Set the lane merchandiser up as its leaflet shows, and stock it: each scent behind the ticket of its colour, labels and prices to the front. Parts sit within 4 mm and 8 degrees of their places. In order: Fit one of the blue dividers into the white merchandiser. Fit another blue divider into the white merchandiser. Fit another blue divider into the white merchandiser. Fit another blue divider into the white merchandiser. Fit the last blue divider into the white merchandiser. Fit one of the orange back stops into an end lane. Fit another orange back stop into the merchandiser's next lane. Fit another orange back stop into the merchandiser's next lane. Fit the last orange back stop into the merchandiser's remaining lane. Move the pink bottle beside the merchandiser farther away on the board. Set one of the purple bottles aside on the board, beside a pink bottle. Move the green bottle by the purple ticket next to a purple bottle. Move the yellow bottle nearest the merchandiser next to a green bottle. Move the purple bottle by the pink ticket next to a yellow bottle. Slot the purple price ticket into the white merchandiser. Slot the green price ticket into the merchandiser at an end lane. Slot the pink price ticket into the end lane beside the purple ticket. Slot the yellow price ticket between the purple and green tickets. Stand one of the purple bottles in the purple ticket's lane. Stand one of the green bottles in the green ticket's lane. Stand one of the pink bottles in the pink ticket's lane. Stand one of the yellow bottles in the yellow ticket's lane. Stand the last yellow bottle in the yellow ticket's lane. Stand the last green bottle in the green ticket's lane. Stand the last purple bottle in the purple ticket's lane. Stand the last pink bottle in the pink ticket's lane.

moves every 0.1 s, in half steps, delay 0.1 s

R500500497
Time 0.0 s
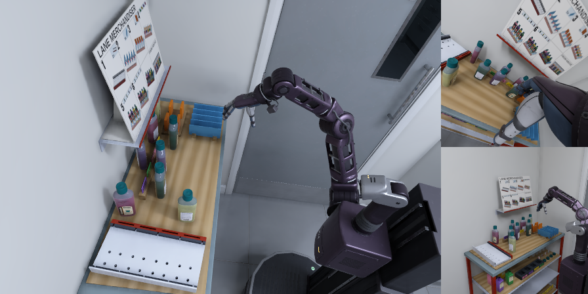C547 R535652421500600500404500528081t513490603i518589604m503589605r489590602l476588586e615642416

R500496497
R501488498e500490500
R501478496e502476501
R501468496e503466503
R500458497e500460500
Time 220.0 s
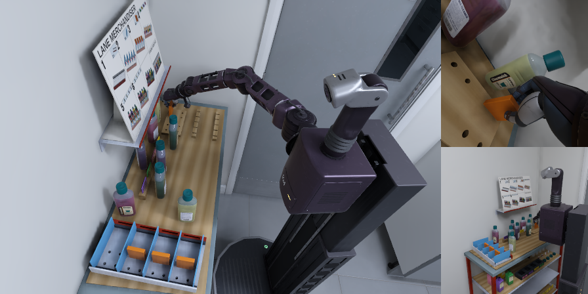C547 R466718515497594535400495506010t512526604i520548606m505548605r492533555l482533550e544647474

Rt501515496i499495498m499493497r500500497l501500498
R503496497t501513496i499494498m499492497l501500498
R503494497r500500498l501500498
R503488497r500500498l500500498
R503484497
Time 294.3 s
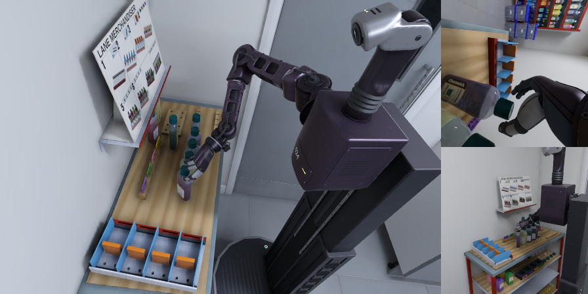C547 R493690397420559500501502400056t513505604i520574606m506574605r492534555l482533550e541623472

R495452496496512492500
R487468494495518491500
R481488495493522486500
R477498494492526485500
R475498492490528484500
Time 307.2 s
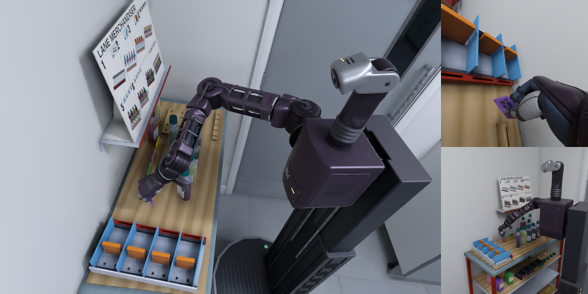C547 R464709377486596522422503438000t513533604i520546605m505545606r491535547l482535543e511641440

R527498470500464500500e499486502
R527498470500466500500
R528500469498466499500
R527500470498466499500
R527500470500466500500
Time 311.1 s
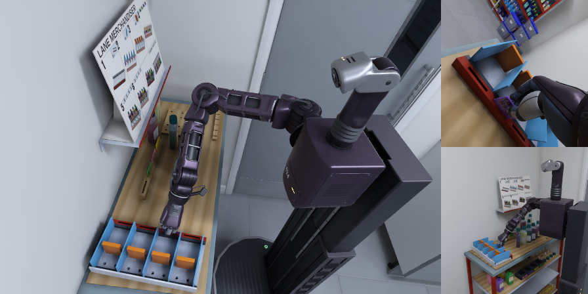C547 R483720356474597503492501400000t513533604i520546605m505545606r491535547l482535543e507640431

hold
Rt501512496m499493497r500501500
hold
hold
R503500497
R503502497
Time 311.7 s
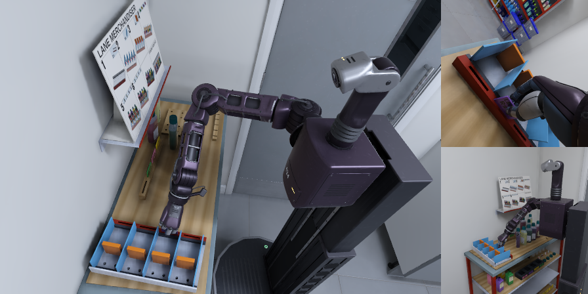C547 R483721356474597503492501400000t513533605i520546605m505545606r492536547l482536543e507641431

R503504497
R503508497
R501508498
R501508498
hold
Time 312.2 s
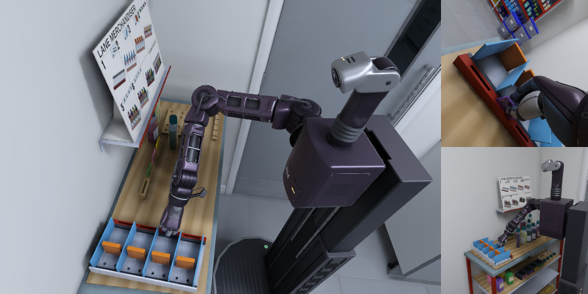C547 R483723356474597503492501400000t513533605i520546605m505545606r492536547l482536543e507642431

R501502498
hold
hold
Rt500506498i500497499m500497498
Rt501500500i500499500m500499500
Rt500498500i500502500m500502500
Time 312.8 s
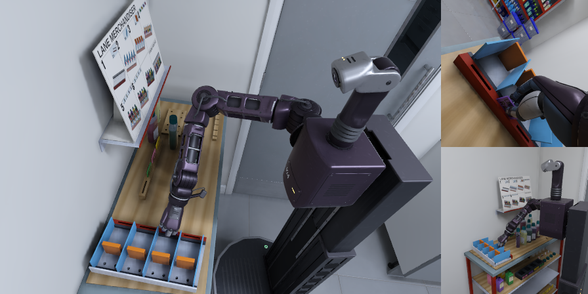C547 R483723355474596503492501400000t513532605i520546605m505545606r492536547l482536543e507643431

Rt500496500i500504500m500504500
Rt500491500i501511500m500512500r500500501l500500501
Rt500491499i500510500r500500503l500498504
Rt500494500i500506500m500507500r500499503l500499503
Rr500498505l501498504
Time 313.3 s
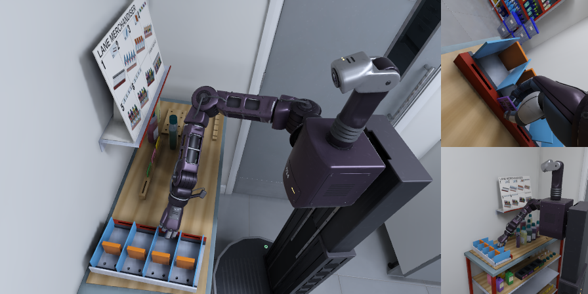C547 R483723356474597503492501400021t513523604i520556605m505556606r492536550l482534546e507643430

Rr500499503l500500502
Rt500501500r500500503
Rr500500502l500500501
Rl500500501
hold
Rr500500501l500500501
Rr500499501l501499502
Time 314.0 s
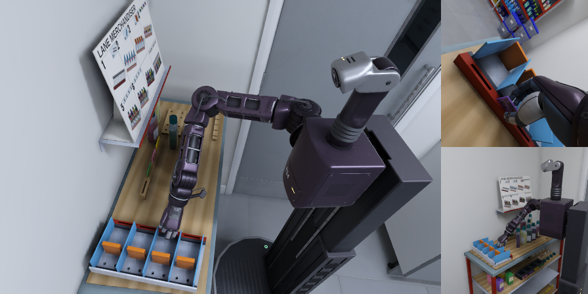C547 R483723356474597503492501400020t513523605i520556605m505556606r492534554l482534549e507643430

R501496498
R503490500
R503480500
R503468500
R499464504500506500500
R495470512500516503500
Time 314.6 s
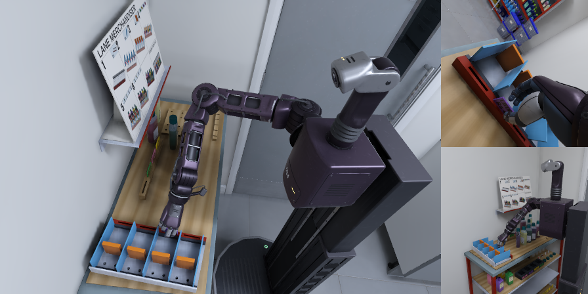C547 R483718356474597503492501400020t513523605i520556605m505556606r492533555l482533550e507639432

R492474516501524506500
R489476522501528508500
R485474524501532508500
R481474526501534508500
R481480526502534507500
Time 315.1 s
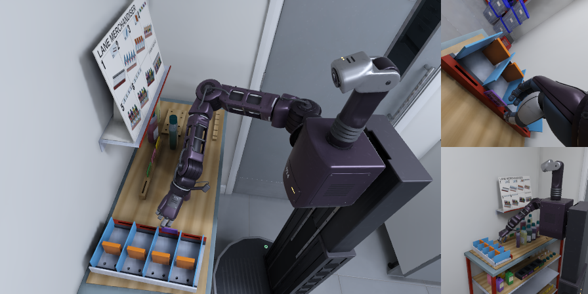C547 R479711362470595510467500406020t513523605i520556605m505556606r492533555l482533550e511642440

R480486525502532504500
R478494523500532503500
R474498522500534503500e500504500
R472498524502534501500
R472498524502534501500
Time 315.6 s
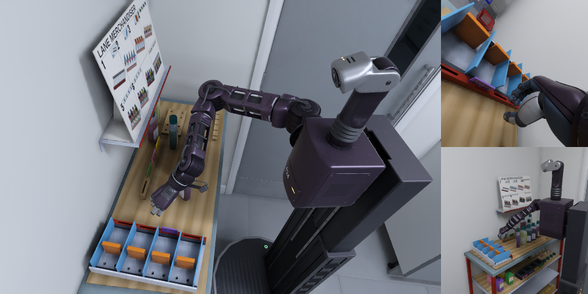C547 R473709370472594520440499420020t513523605i520556605m505556606r492533555l482533550e512644441

R474498525500534500500
R476498526500534500500
R474498525500534500500
R474500525502534501500
R474500525502534501500
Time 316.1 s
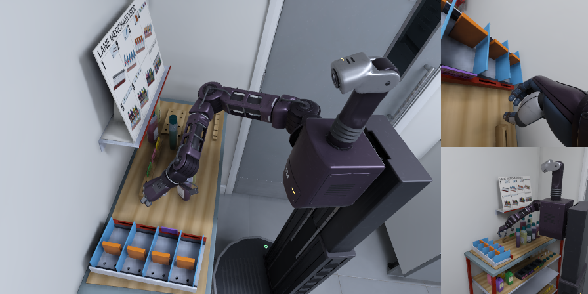C547 R465709377480594527418499443020t513523605i520556605m505556606r492533555l482533550e511646440

R476500526500534500500
R476502535500534500500e498498496
R477502546502534501500
R480504559502534501500
R485506571500534500500
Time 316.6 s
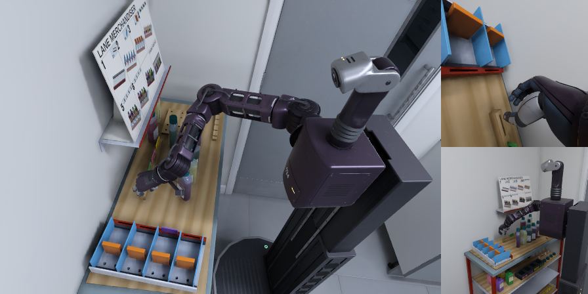C547 R459709388490594533404499472020t513523605i520556605m505556606r492533555l482533550e512647440

R489506579500532500500
R490510588502532501500
R491512586502532501500e517498530
R495512579501528498500e515496526
R497516563500520500500e515502520
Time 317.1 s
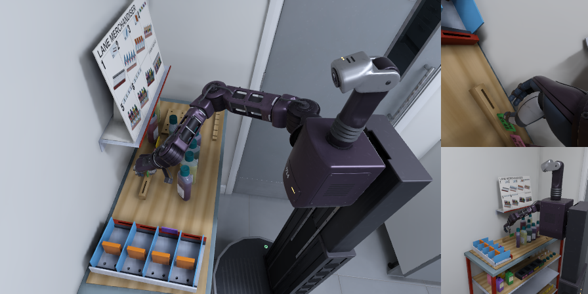C547 R456712410500594534400499501020t513523605i520556605m505556606r492533555l482533550e516647448

R500524544502512501500
R501526524502506501500
R500524513
R501522506
R502520501500500500500
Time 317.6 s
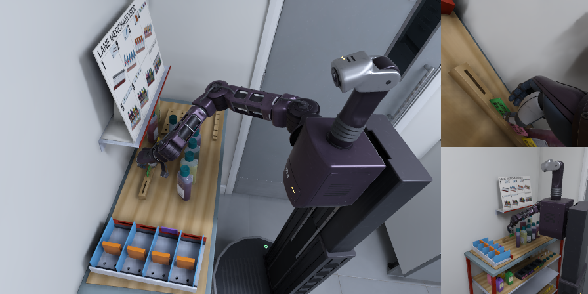C547 R455719419503594534400499510020t513523605i520556605m505556606r492533555l482533550e518650449

R503520497
R503516497
R503510497
hold
hold
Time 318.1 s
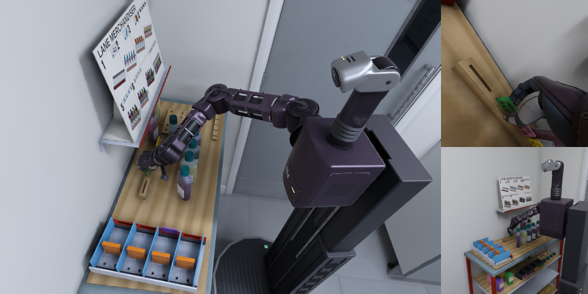C547 R455723419503594534400500510020t513523605i520556605m505556606r492533555l482533550e518652448

R501498498
hold
Rt500506500i500495500m500494500
hold
Rt500506500i500495500m500494500
Rt500506499i500495500m500494499
Rt500505499i500495500m500494499
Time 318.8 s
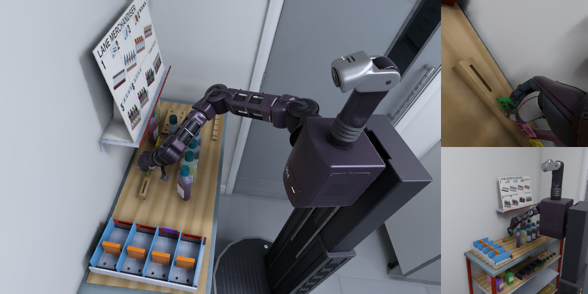C547 R455723419503594534400500510007t513530605i520550605m505549606r492533555l482533550e518652448

Rt500505500i500495500m500494500
Ri500495500m500495500
Rt500498500i500495500m500501500
Rt500504498i499498499m500498498
Rt501510496i499497498m500496497r500501498l500500498
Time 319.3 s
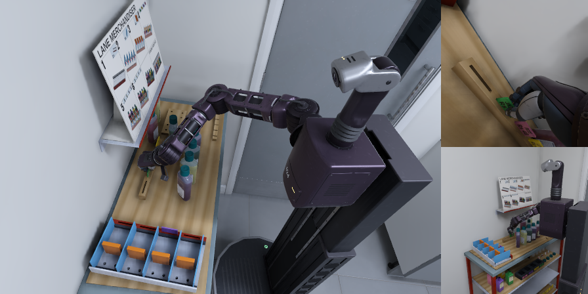C547 R455723419503594534400500510002t513530605i521545606m505546605r492533555l482533550e518652448

Rt501515495i498497498m500494497r500500497
Rt501513495i499496498
Rt501511496r500500498l501500498
R501496498i499495498m499494497r500500498
R501494498r500500498l501500498
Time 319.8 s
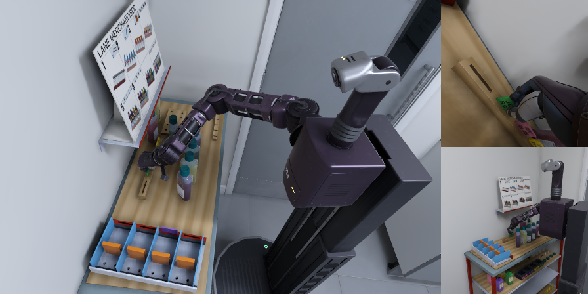C547 R455723419503594534400500509000t513533604i520546605m506545605r492534552l483533547e518652448

R501490498
R501484498r500500498l500500498
R501482498
R503482497
R503478497r500501498l500501498
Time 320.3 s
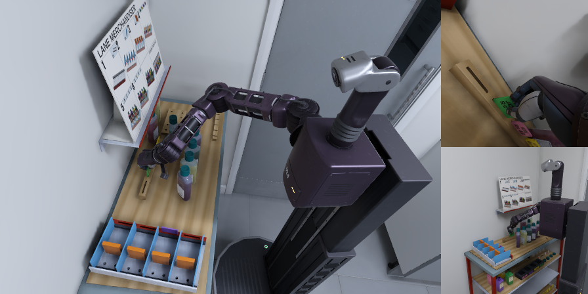C547 R455720419503594534400500509000t513533604i520546605m505545605r492533549l483533545e518650449

R501470498
R502462491
R504458477498496499500
R504466457496490499500e489480494
R504482436493486499500r499501499l500501500
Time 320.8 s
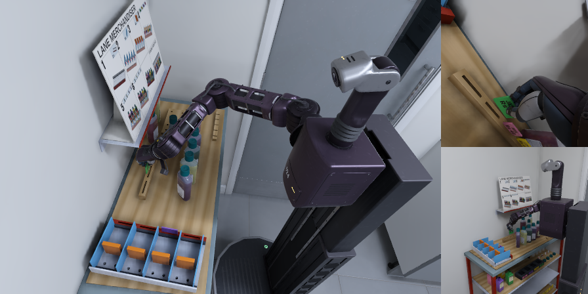C547 R455711415502594533400500506000t513533604i520546605m505545605r492534548l482534543e517646449

R505492419492482501500
R507496407490476500500
R509498411490472500500
R508498424490470500500e488500480
R507500441491468498500e493496489
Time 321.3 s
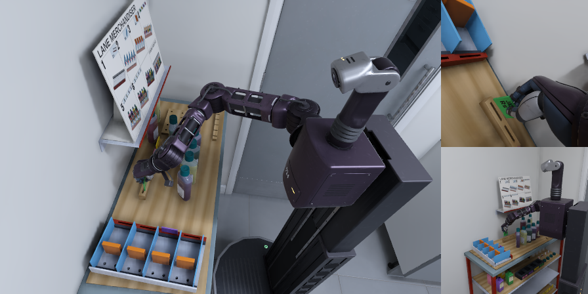C547 R456710393496597525401500484000t513533604i520546605m505545605r491535547l482535543e513647443

R509502458494468498500e498496499
R509504471494466498500
R508502475494466498500
R508502475496466499500
R506502474496468499500
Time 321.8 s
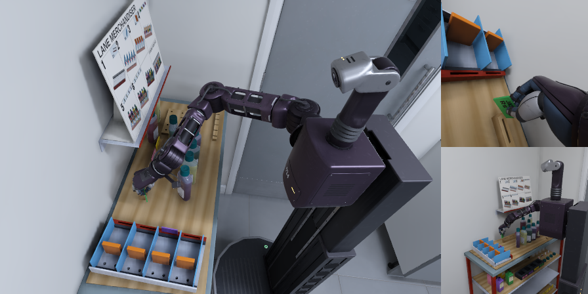C547 R458711384491598518411501454000t513533604i520546605m505545605r491535547l482535543e513646443

R508504475494468498500
R508504475494466498500
R508504475497466497500
R508504475497466497500
R506506477497468497500
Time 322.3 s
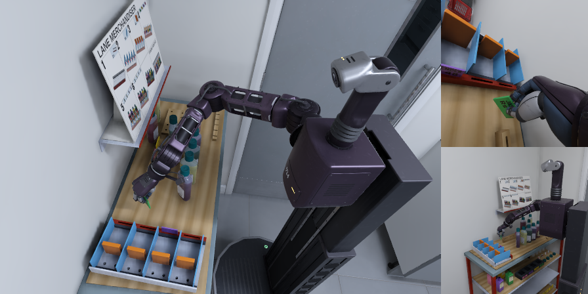C547 R459712377489599511430500429000t513533604i520546605m505545605r491535547l482535543e513645442

R504506480497468500500e490484490
R500506482499466502500
R497506485500466503500
R496506486502466504500
R496506486502466504500
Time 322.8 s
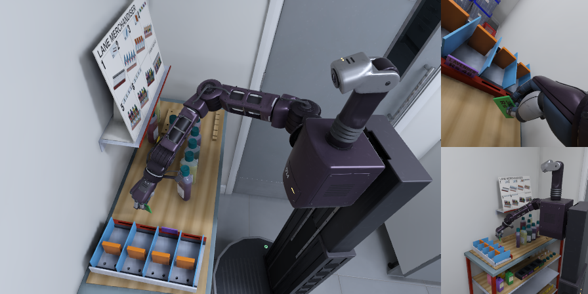C547 R458714373485599507455499411000t513533604i520546605m505545605r491535547l482535543e510642438

R496506486502466504500
R496508486502468504500
R489508485502470507500
R477508486503472513500
R467506486503478515500
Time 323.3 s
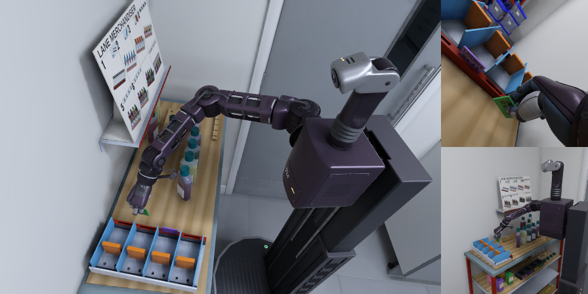C547 R454717370478598503482499402000t513533604i520546605m505545605r491535547l482535543e509647434

R461506488503484518500
R465506486502490517500
R473504483503494513500
R482498478501498508500
R491498477
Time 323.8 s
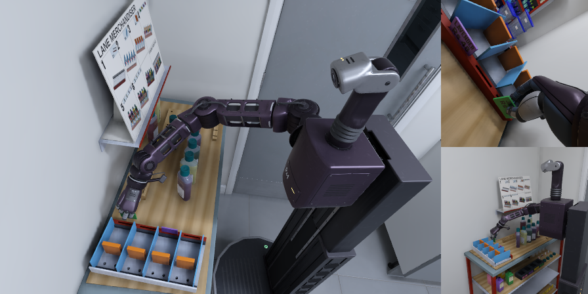C547 R445718365466594502491499400000t513533604i520546605m505545605r491535547l482535543e508652427

R495498481502500501500
R500498482
R500498487
hold
hold
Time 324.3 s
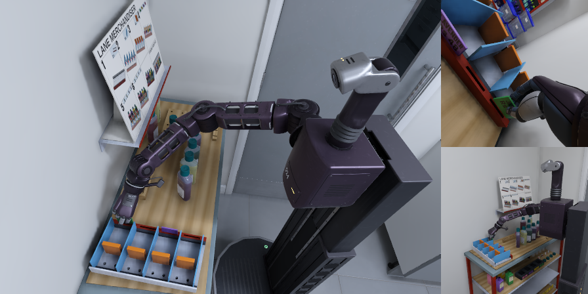C547 R444718362466594503491500400000t513533604i520546605m505545605r491535547l482535543e507652423

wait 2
R503500500499500502500
R503504500
R503506500
R503504500
R503502500
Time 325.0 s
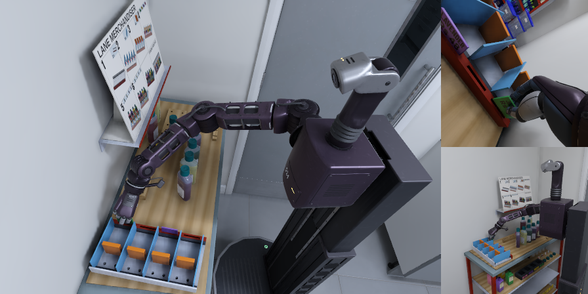C547 R445719362465594502491499400000t513533604i520546605m505545605r491535547l482535543e507653423

R501500498499500502500
R501500498
hold
hold
Rt500510496r500501500l500500499
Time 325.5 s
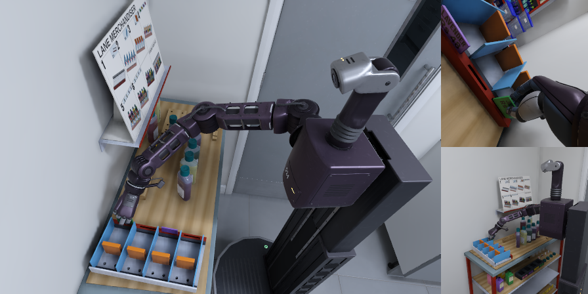C547 R444719362465594501491498400000t513533604i520546605m505545605r491535547l482535543e507654424

hold
R504500498
R504502498
R501504498
R501504498
R503504497
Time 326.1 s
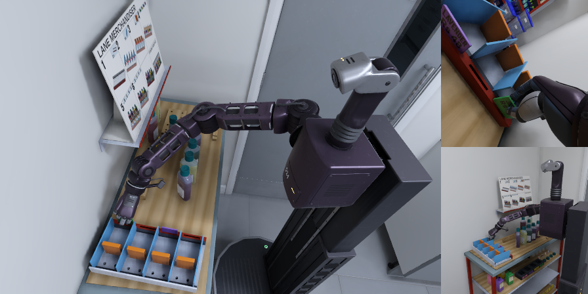C547 R445720362465594501491498400000t513533604i520546605m505545605r491536547l482535542e508654423

R503504497e498498496
Re498496496
hold
hold
hold
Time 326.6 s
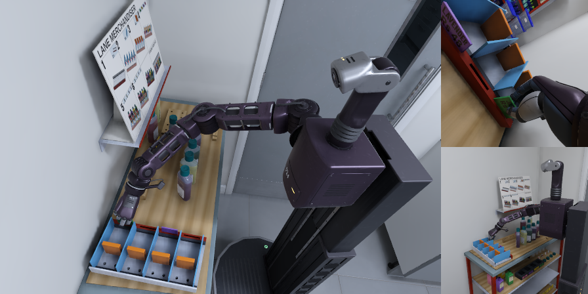C547 R445721362465594501491498400000t512533604i520546605m505545605r491536547l482535542e507654423

R501500498
hold
R500500497
R501500498
R503502500
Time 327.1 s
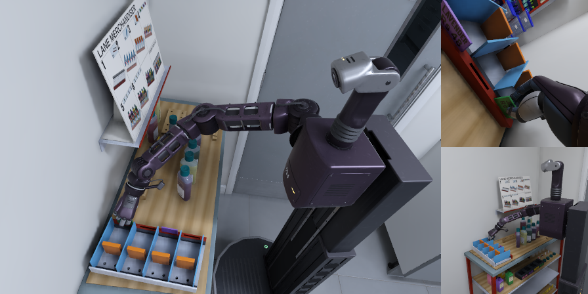C547 R444721362465594501491498400000t512533604i520546605m505545605r491536547l482535542e507654422

R503502500500500500500
hold
hold
R501500498
hold
R503502500
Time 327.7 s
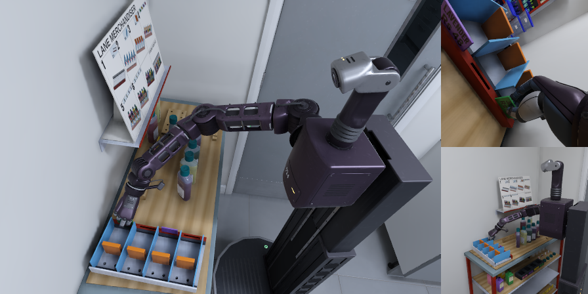C547 R444722362465594501491498400000t512533604i520546605m505545605r491536547l482535542e508655422

R503504500
R503506500
R501506498
hold
hold
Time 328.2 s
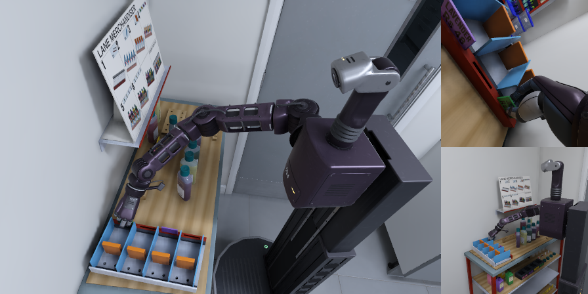C547 R444723362465594501491498400000t512533604i520546605m505545605r491536547l482535542e508656422

R501502498
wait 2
Rt500505499i500497499m500497499
Rt500501500i500499500m500499500
Rt500498500i500502500m500502500
Rt500496500i500504500m500504500
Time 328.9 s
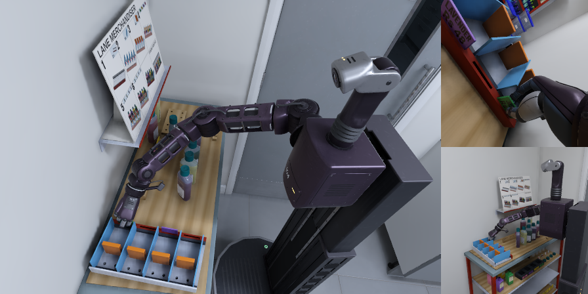C547 R444723362465594501491498400001t512532604i520546605m505545605r491536547l482535542e508656422

Rt500491500i500510500m500510500r500500501l500500501
Rm500510500r500500503l500499502
Ri500506500m500507500r500499503l501498505
Rt500498500m500502500r500498506l501499503
Rl500500502
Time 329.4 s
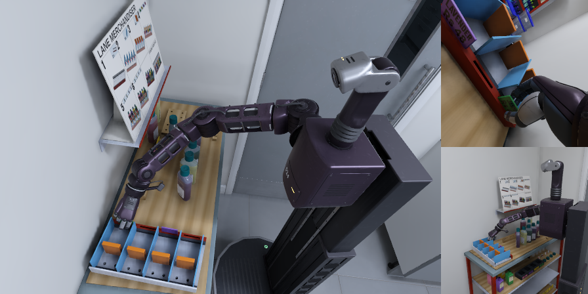C547 R444724362465594501491498400020t512523604i520556605m505556605r491535550l482533546e508656422

Rr500500503l500500501
Rr500500502l500500501
Rl500500501
Rl500500501
Rl500500501
Rl500500501
R504496498l501500501
R504490498l501500501
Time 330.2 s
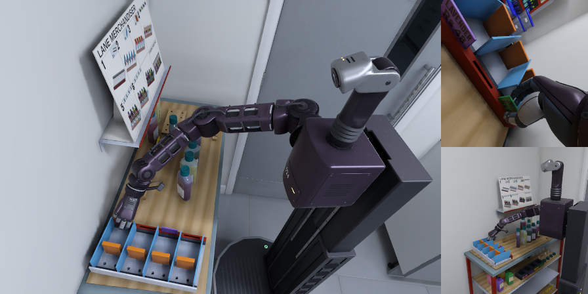C547 R444724362465594501491498400020t512523604i520556605m505556605r491534555l482533548e508656422

R503478500
R502464501l500500501
R508462515501500498500
R521474538500502497500
R532484542499508492500
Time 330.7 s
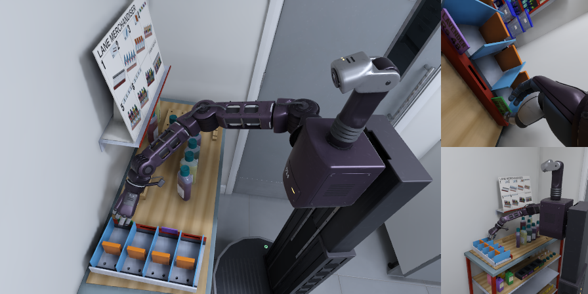C547 R445717365466594502490498400020t512523604i520556605m505556605r491534555l482533550e508651429

R542490527498516480500e505468538
R544490513498522477500
R539492506498526480500
R528494507499530486500
R518494510499532492500
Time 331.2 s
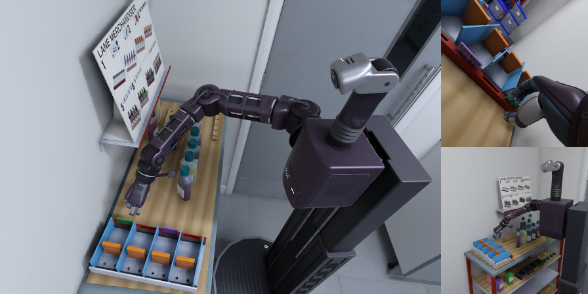C547 R456715371481598505472499404020t512523604i520556605m505555605r491534555l482533550e509642436

R512492510498534496500
R512492510498534496500
R511492509498536496500
R508492512498536496500
R504492517498534499500
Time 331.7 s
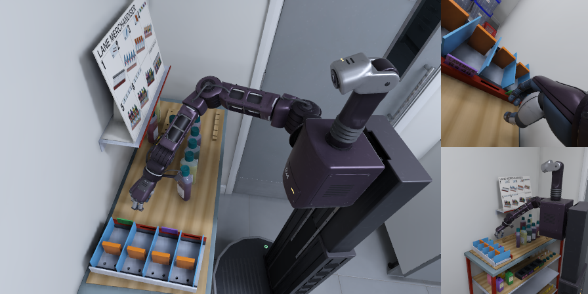C547 R459713375487599508444500417020t512523604i520556605m505555605r491534555l482533550e510639440

R502494517500534500500
R500496518503534500500
R498496522502536501500
R498496522502534501500e505504507
R496496523503534503500
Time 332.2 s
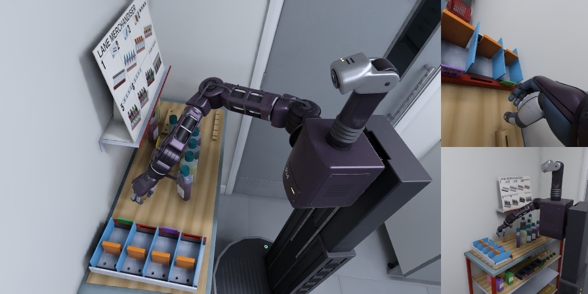C547 R458712381491599512420500440020t512523604i520556605m505555605r491534555l482533550e512642443

R496496520503534503500
R496498523504534501500
R496498523503534500500
R495498522502534501500
R497498526503534503500
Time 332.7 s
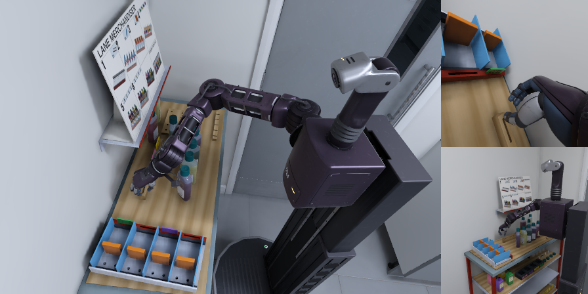C547 R457711387494598517405500467020t512523604i520556605m505555605r491534555l482533550e513644443

R499498536504534501500
R499496554504532501500e507494514
R498496574504528501500e515490528
R500498588504520501500e524492540
R502504595506514499500e530494545
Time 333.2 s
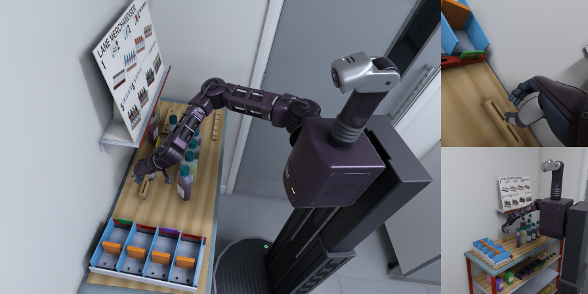C547 R456711402499598521400500495020t512523604i520556605m505555605r491534555l482533550e516643449

R502504595506512499500e531494544
R503504596506512499500e532494542
R504504589504512501500e532496537
R505504579504510501500
R505512563503508500500
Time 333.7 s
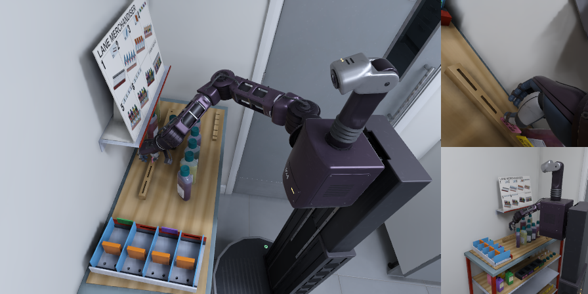C547 R456712428501597525400500507020t512523604i520556605m505555605r491534555l482533550e525642459

R503522547
R502524533502502501500
R502524517
R502522507
R502522501
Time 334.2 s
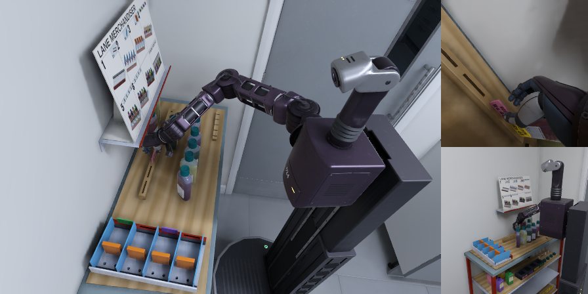C547 R457718438502597526400500510020t512523604i520556605m505555605r491534555l482533550e527645461

R501522498
R501516498
R501510498
hold
hold
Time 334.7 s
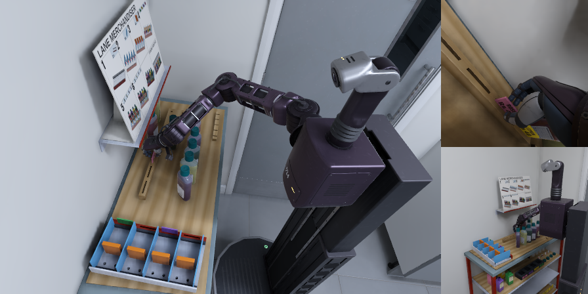C547 R457723438502597526400500510020t512523604i520556605m505555605r491534555l482533550e526647460

hold
Rt500505500i500495500m500496500
hold
Ri500495500m500495500
Rt500504500i500495500m500495500
Rt500504500i500495500m500495500
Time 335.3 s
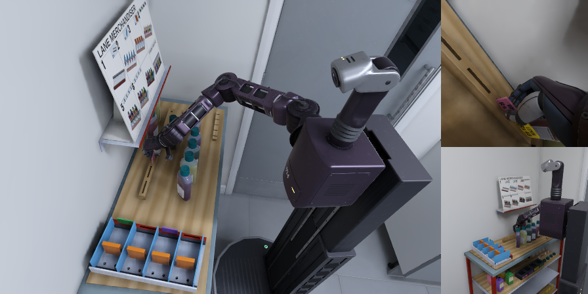C547 R457723438502597526400500510009t513528604i520550605m505550605r491534555l482533550e526647460

Rt500504500i500495500m500495500
Rt500504500i500494500m500495500
Rt500504500i500495500m500495500
Rt500502499i499498499m500499499
Rt501507497i498498498m500499498r500500499l500500499
